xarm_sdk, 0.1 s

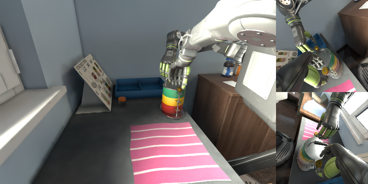R 411 -203 186, -2 -5 -100, 24 97 -5, 37, tips 15 21 124, 21 73 125, 4 74 126, -13 73 121, -27 75 109. L 367 -61 187, -2 6 -100, -28 96 6, 37, tips 15 -21 124, 21 -73 125, 4 -73 125, -13 -74 122, -28 -75 110. Base. Camera 456 565 420, 17 -90 -41, -98 -18 -1
right.set_servo_cartesian([411.4, -202.7, 185.6, -177.0, -0.6, 166.2])
right.set_gripper_position(332)
right.move_thumb(15.1, 21.0, 124.2)
right.move_index(21.4, 73.1, 125.1)
right.move_middle(4.0, 73.7, 125.7)
right.move_ring(-12.5, 73.2, 121.2)
right.move_little(-27.5, 75.5, 109.1)
left.set_servo_cartesian([367.4, -61.3, 186.7, 176.4, -0.1, -163.5])
left.set_gripper_position(331)
left.move_thumb(15.2, -20.8, 124.2)
left.move_index(21.5, -73.0, 125.2)
left.move_middle(3.8, -73.5, 125.4)
left.move_ring(-12.5, -73.7, 121.8)
left.move_little(-27.7, -75.3, 109.5)
base.move(0.0, 0.0, 0.0)

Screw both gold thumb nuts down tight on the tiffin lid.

right.set_servo_cartesian([411.3, -203.7, 185.4, -176.7, -0.3, 186.7])
right.set_gripper_position(336)
right.move_thumb(15.2, 21.2, 124.2)
right.move_index(21.4, 73.3, 125.2)
right.move_middle(3.4, 74.2, 125.8)
right.move_ring(-12.5, 72.6, 121.1)
right.move_little(-27.5, 75.7, 109.1)
left.set_servo_cartesian([366.5, -62.2, 185.7, 176.3, -0.1, -143.0])
left.set_gripper_position(333)
left.move_thumb(15.1, -20.9, 124.2)
left.move_index(21.0, -73.0, 125.3)
left.move_little(-27.6, -74.7, 109.5)
base.move(-0.1, -0.1, 0.0)
